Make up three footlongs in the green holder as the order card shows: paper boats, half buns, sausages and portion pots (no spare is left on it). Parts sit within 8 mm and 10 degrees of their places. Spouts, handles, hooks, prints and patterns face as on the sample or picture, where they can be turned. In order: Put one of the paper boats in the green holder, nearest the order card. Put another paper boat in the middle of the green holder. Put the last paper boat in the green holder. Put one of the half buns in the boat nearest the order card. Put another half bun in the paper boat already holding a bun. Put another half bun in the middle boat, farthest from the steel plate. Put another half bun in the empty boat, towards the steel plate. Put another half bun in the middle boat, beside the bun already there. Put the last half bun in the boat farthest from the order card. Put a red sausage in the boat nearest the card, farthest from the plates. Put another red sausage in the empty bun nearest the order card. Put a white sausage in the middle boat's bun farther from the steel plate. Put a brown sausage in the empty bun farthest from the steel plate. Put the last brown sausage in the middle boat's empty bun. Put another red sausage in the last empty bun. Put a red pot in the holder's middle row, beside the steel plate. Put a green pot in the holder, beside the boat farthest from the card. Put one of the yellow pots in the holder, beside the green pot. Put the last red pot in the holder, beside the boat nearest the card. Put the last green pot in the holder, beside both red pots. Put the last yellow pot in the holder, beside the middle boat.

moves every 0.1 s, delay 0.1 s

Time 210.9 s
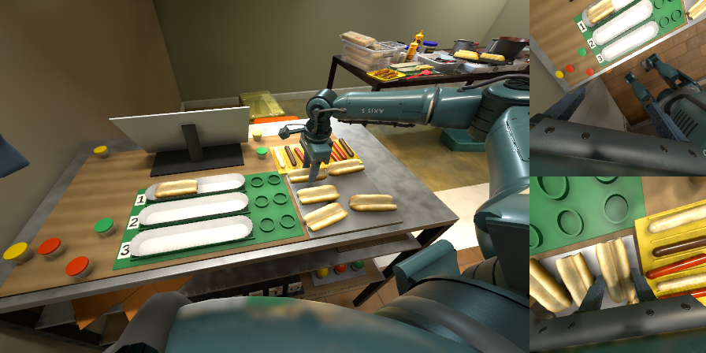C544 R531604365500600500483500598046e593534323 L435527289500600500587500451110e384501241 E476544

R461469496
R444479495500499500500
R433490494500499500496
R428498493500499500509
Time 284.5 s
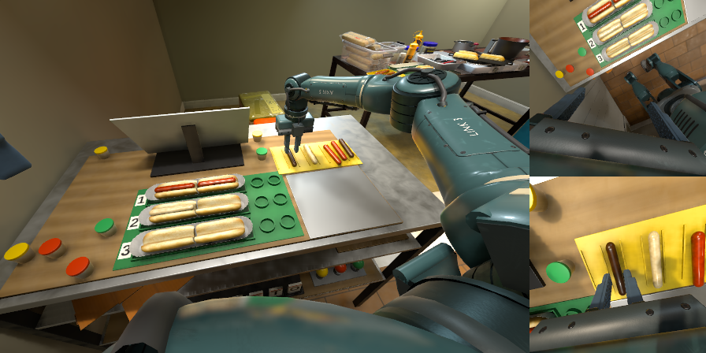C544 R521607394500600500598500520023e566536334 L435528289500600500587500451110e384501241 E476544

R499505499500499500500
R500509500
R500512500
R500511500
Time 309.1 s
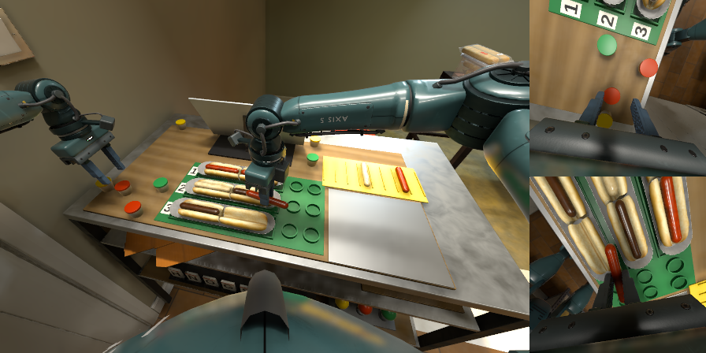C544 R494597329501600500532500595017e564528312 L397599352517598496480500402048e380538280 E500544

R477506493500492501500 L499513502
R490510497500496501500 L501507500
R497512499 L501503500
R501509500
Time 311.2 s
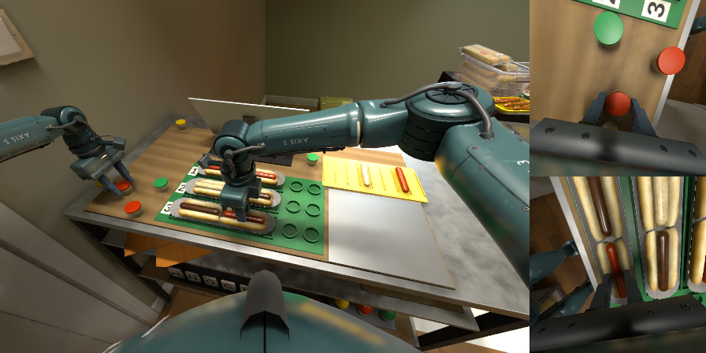C544 R485606326500600500520500598023e558534313 L397611354517598496478500403042e381542283 E500544

hold
L500500500500500500497
L500500500
hold
R500500500500501500525 L500499500
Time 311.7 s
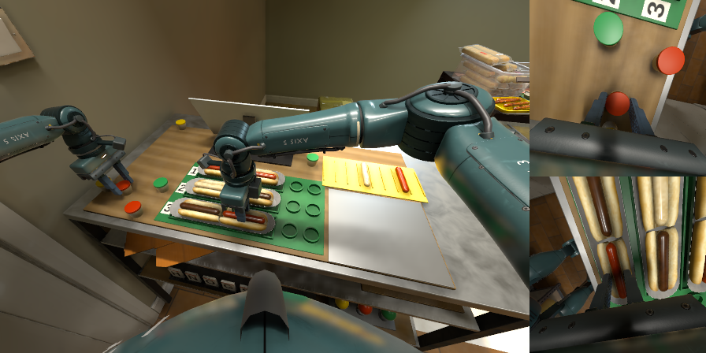C544 R485606326500600500520500598023e558534313 L397611354517598496478500403038e381542283 E500544

R502497500 L500494500
R507492500500503500500 L503487500
R521483499500509500500 L513475499
R536475499500516500500e534480495 L526466497
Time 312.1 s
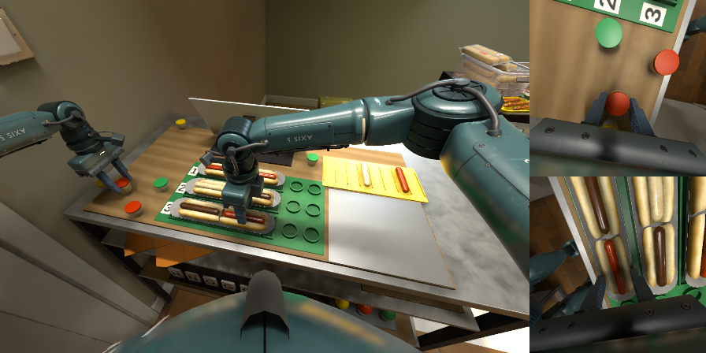C544 R492601326500600500530500595048e563531312 L401603354517598496478500403038e381540282 E500544

R553471499500523500500e550476489 L543470494
R564471498500528499500 L557481492
R568472497500530499500 L564492492
R569474497499531500500 L566497492
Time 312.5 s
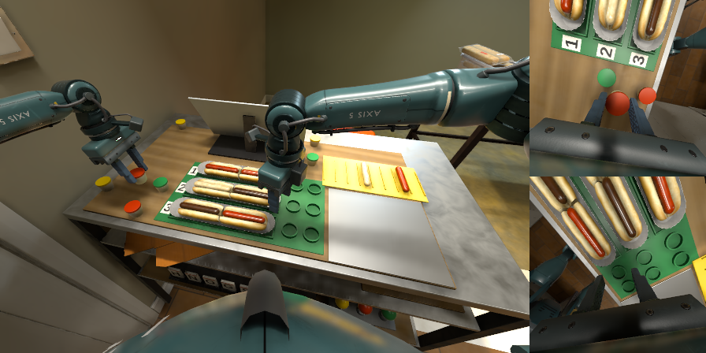C544 R519588326500600500566500575048e587521305 L425595350516599496478500403038e382536284 E500544

R570481497499531500500 L567500491e517496519
R570488497499530499500 L567500491e521495522
R569495497500530499500 L566500492e524497523
R570499498500531499500 L566500492e529498525
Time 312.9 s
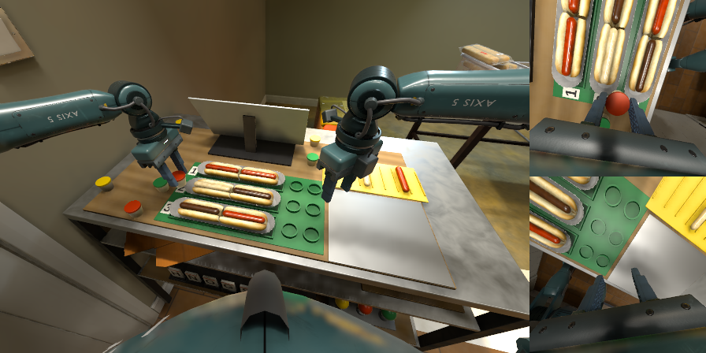C544 R545583325500600500590500543048e611521288 L450596347516599496478500403038e391535293 E500544

R570501498500531500500 L567500491
R570501497499531500500 L566499491500500499500
R569500498499530499500e527511456 L566499491
R567500498500529499500e520510460 L565500492
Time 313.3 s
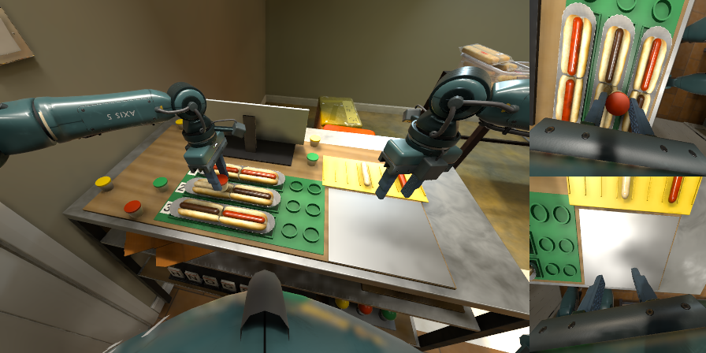C544 R579583324499600500600501492048e627526268 L483595342517599496478500403038e407535304 E500544

R562500498500527499500 L566500492
R554501498500524499500 L567500491
R535500499500516499500 L566499491
R518500500500508499500 L565500491
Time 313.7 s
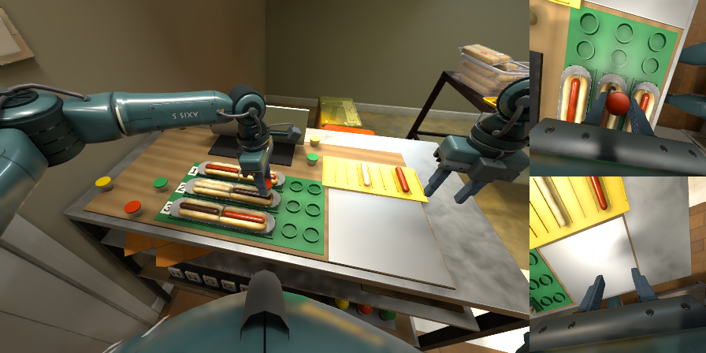C544 R599583324500600500593500463048e632531256 L511595339517599496478500403038e430535312 E500544

L561503492
L556507492
R500500500 L541512494
L524516497
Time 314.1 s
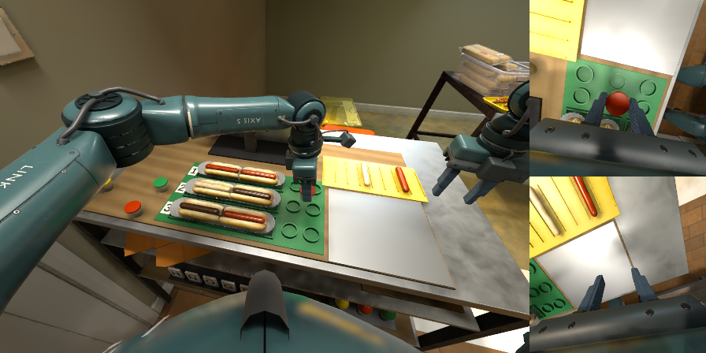C544 R600584324500600500592500462048e632531255 L532599336517599496478500403038e452537312 E500544

L510517500
L503515500
L500510500
L499505500
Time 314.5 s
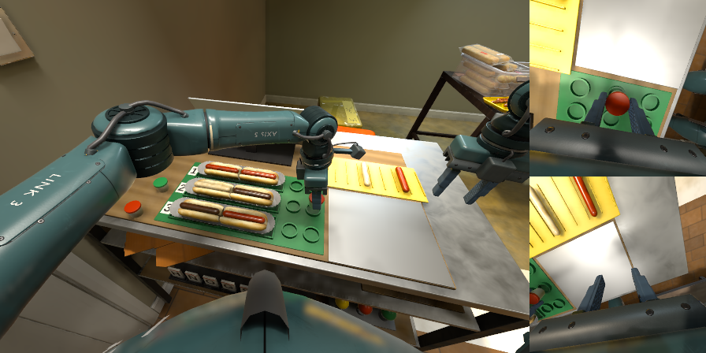C544 R600583324501600500592500462048e632531255 L534605335517598496478500403038e455541312 E500544

hold
hold
L500500500
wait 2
L500502501
L500504501
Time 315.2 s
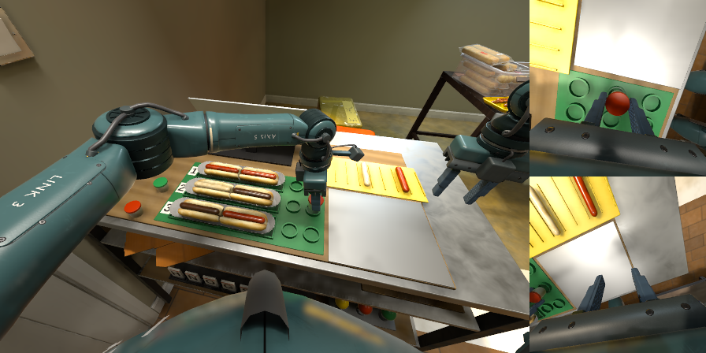C544 R600583324500600500593500462048e632531255 L534605336517598496478500403038e455541312 E500544

L500507501500499500500
L500508500
L500507500
L500506500
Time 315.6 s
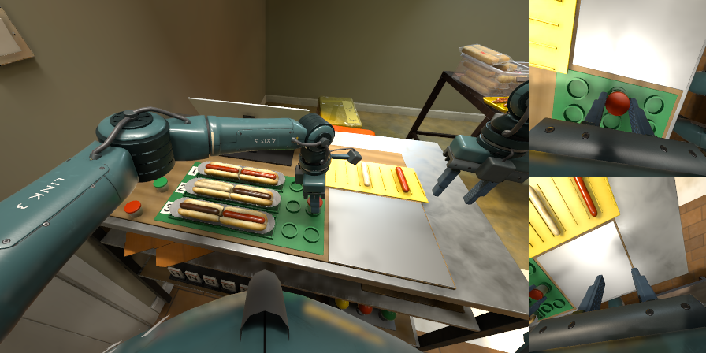C544 R600583324500600500593500462048e632531255 L534608336517598497479500402038e455543312 E500544

L500504500
L500503500500500500510
L500501500
hold
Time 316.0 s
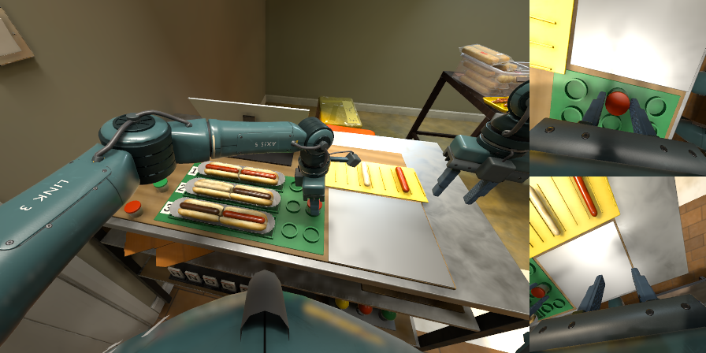C544 R600583324500600500593500462048e632531255 L534610336517598496479500402048e455544312 E500544

hold
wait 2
L500494500
L498487500
L491477502
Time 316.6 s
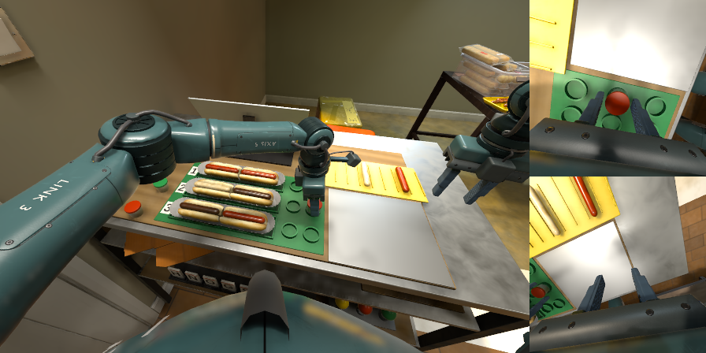C544 R600583324500600500593500462048e632531255 L534608336517598497479500402048e454542312 E500544

L482473504500500501500
L463480507500500502500
Re500499500 L446491510500500502500e455488501
L435497512500500503500
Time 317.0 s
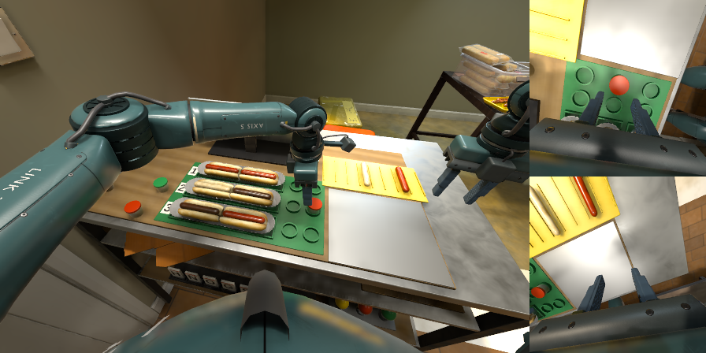C544 R600584324500600500593500462048e632531255 L522599338515599497479500402048e441536313 E500544

L432499513500500503500
L430500513500501504500
L430501513501500504500
L430501513501500503500
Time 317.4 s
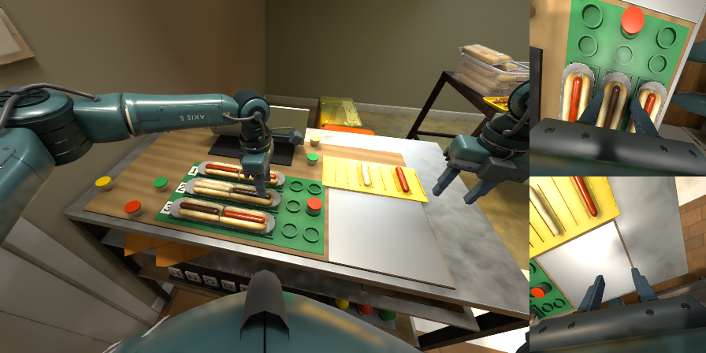C544 R600583324500600500593500462048e632530255 L493598344511599498478500402048e418534309 E500544

L430500513500500503500
L430500513500500504500
L430500513501500504500
L430500513501500504500e469496479
